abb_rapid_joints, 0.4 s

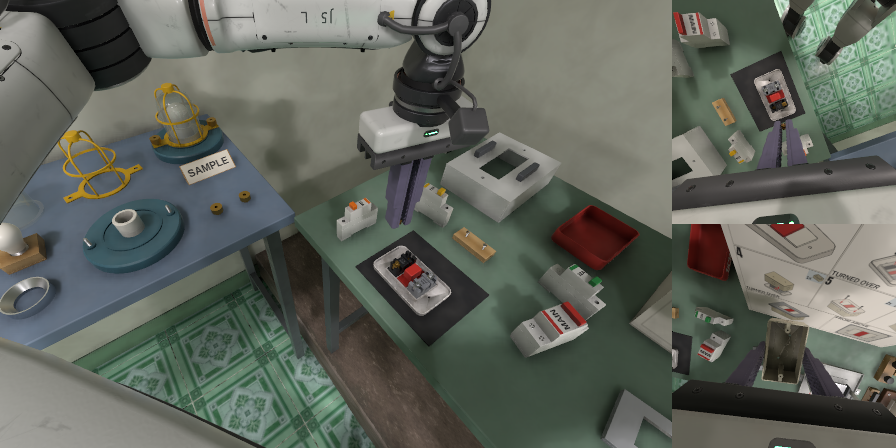R joints 126 74 -113 110 -78 98 60, 393 -385 154, 0 0 -100, -44 -90 0, 65. L joints 103 19 -96 87 -78 89 109, 477 54 117, -1 0 -100, -67 74 1, 9. Torso joints 339. Base. Head 21 48. Camera 144 27 456, 63 24 -74, 35 -94 0
T_ROB_R: MoveAbsJ [125.9,74.5,-112.8,109.9,-77.6,97.9,60.5], vmax, fine, tool0;
T_ROB_R: g_MoveTo 65.0;
T_ROB_L: MoveAbsJ [102.6,18.8,-95.8,86.5,-77.8,89.3,109.1], vmax, fine, tool0;
T_ROB_L: g_MoveTo 8.6;
Set_torso [338.8];
Set_base [0.0,0.0,0.0];
Set_head [20.6,48.0];

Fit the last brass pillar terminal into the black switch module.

T_ROB_R: MoveAbsJ [125.9,74.6,-112.8,109.9,-77.5,97.9,60.4], vmax, fine, tool0;
T_ROB_R: g_MoveTo 60.2;
T_ROB_L: MoveAbsJ [99.1,14.3,-98.5,84.5,-80.4,84.5,124.8], vmax, fine, tool0;
T_ROB_L: g_MoveTo 0.0;
